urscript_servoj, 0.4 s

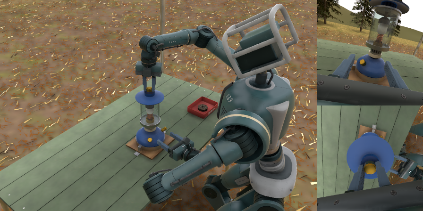R joints 115 18 -98 78 -67 94 -42, 491 -52 327, 0 1 -100, -98 -20 0, 27. L joints 58 34 -121 128 -55 -85 -74, 376 32 130, 91 -41 0, -41 -91 0, 70. Torso joints 324. Base. Camera 16 1013 1015, 31 -77 -56, -93 -37 0
servoj([2.0009, 0.3058, -1.7083, 1.3601, -1.1611, 1.6427, -0.7319]) # right
rq_move(193) # right
servoj([1.0112, 0.5972, -2.1118, 2.2281, -0.9602, -1.4898, -1.2891]) # left
rq_move(92) # left
set_torso([0.324])
set_base([0.000, 0.000, 0.0000])

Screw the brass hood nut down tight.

servoj([2.0686, 0.2911, -1.8167, 1.3540, -1.0749, 1.5875, 0.1311]) # right
rq_move(255) # right
servoj([1.0099, 0.5960, -2.1123, 2.2260, -0.9609, -1.4900, -1.2886]) # left
